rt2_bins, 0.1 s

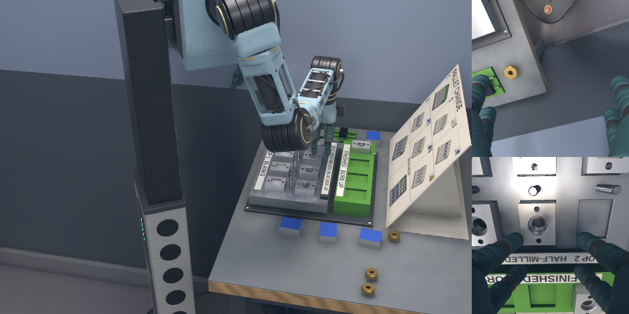R 345 -29 51, 1 0 -100, 50 86 1, 50, tips 19 -33 131, 19 33 131, -19 33 131, -19 -33 131. L 245 251 104, 0 -1 -100, -67 75 -1, 112, tips 19 66 131, 19 -66 131, -19 -66 131, -19 66 131. Base. Camera -256 -1297 922, 23 81 -55, 96 -29 -3

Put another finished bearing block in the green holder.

0 125 128 122 128 128 128 140 128 128 128 128 128 128 128 128 128 128 128 128 128 128 128 128 128 128 0 128 128 128 128 128 128 128 128 128 128 128 128 128 128 128
